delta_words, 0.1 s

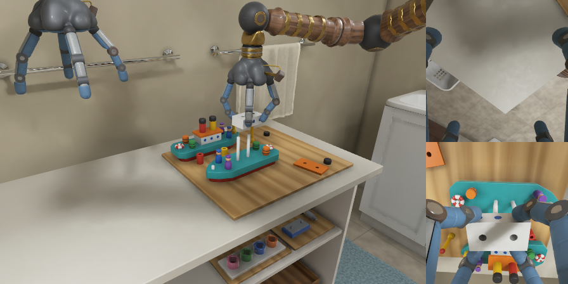R 110 308 869, 0 100 1, -99 0 13, 69, tips 0 -44 178, 44 -1 178, -2 44 178, -45 2 178. L -318 154 679, 0 100 0, 85 0 53, 195, tips 0 110 179, 110 0 179, 0 -110 179, -110 0 179. Camera 501, 0 42 91, 100 0 0

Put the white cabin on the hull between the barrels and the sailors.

R left 12 down 12 near 13 cw 1 close 15t500509497i488506496m504489496r514493495 L right 0 tipaway 0
